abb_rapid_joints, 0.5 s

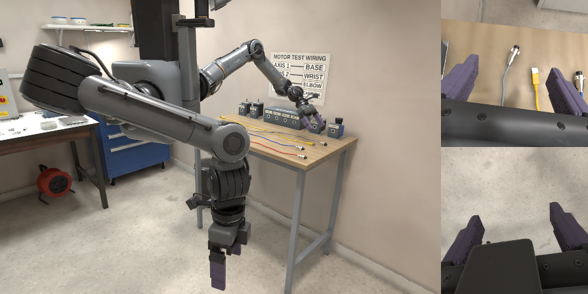R joints -39 117 24 116 -64 11 133, 402 -418 42, 0 0 -100, 0 -100 0, 94. L joints -39 127 -31 79 40 33 -65, 523 601 90, 60 -37 -71, -53 -85 0, 94. Torso joints 387. Base. Camera 560 -856 497, -34 87 -36, 93 37 0
T_ROB_R: MoveAbsJ [-39.2,117.5,23.8,115.6,-64.3,11.1,132.9], vmax, fine, tool0;
T_ROB_R: g_MoveTo 94.0;
T_ROB_L: MoveAbsJ [-38.9,127.3,-30.7,78.6,40.1,32.7,-65.2], vmax, fine, tool0;
T_ROB_L: g_MoveTo 94.0;
Set_torso [387.0];
Set_base [0.0,0.0,0.0];

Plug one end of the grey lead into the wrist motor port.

T_ROB_R: MoveAbsJ [-39.4,117.5,23.8,115.6,-64.2,11.0,132.9], vmax, fine, tool0;
T_ROB_L: MoveAbsJ [-44.1,126.3,-25.5,75.3,39.9,34.0,-66.0], vmax, fine, tool0;
T_ROB_L: g_MoveTo 54.0;
Set_base [0.0,-0.1,0.0];
